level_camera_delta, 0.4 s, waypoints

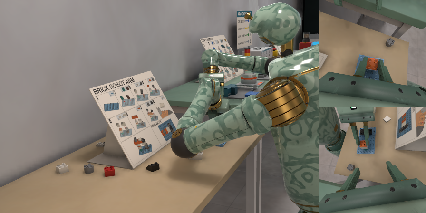R 209 347 1540, -9 82 -56, -99 0 15, 77. L 218 409 1408, 25 77 59, 92 0 -39, 31. Base. Camera 1230, -1 23 97, 100 5 0

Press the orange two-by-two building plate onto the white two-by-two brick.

R500500501 L500504500498500500514 B500500500
